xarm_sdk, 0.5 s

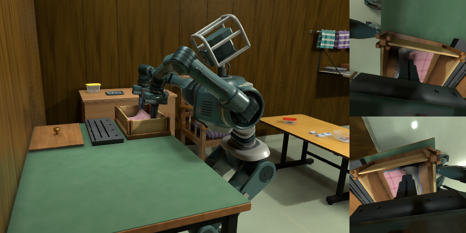R 325 -346 84, 12 1 -99, -99 0 -12, 2. L 321 -129 82, 12 0 -99, 99 0 12, 2. Base. Camera 712 1172 458, -35 -90 -26, -93 36 2
right.set_servo_cartesian([325.3, -345.6, 83.5, -173.2, 0.5, -90.1])
right.set_gripper_position(16)
left.set_servo_cartesian([320.5, -128.8, 81.5, 173.3, -0.1, 90.0])
left.set_gripper_position(17)
base.move(0.0, 0.0, 0.0)

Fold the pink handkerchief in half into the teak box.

right.set_servo_cartesian([307.7, -345.5, 65.0, -171.2, 0.1, -90.0])
right.set_gripper_position(33)
left.set_servo_cartesian([303.0, -127.3, 63.7, 171.0, -0.6, 90.0])
left.set_gripper_position(39)
base.move(0.1, 0.3, 0.0)
